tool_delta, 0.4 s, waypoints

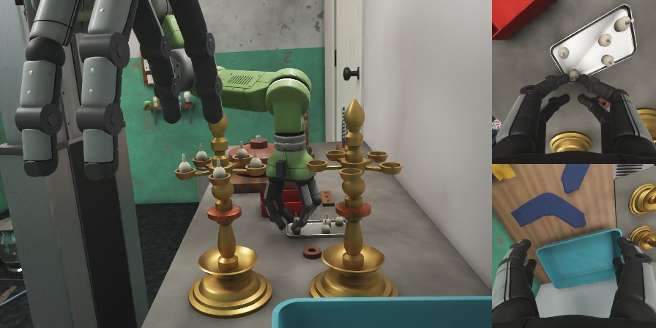R -70 49 288, 0 100 0, 31 0 95, 126, tips 18 -74 147, 18 74 147, -18 74 147, -18 -74 147. L 73 352 823, 0 100 0, 85 0 -52, 12, tips 18 14 146, 18 -14 147, -18 -14 147, -18 14 147. Base. Camera 391, -2 27 96, 100 6 0

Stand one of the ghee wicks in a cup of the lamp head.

R500500500 L499500504500500500494t500496500i500504500m500504500r500496500 B500500500
